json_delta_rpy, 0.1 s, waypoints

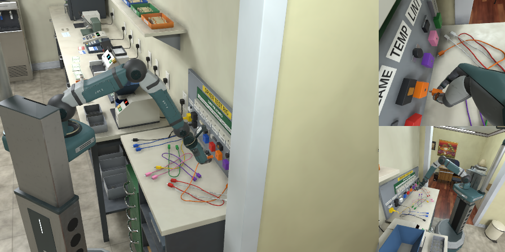R 508 -464 904, 82 -8 -57, -52 -53 -67, 2, tips 16 34 124, 16 58 126, 7 45 62. Base. Camera -946 -1194 2007, 75 44 -50, 50 -86 0

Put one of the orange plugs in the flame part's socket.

{"arm": {"position": {"x": 5.1, "y": -5.9, "z": 0.0}, "grip": 0.01, "thumb": {"thumb_x": 1.7, "thumb_y": 12.9, "thumb_z": -4.0}, "index": {"index_x": 2.1, "index_y": -13.6, "index_z": -4.5}, "middle": {"middle_x": 0.0, "middle_y": -1.0, "middle_z": 1.2}}}
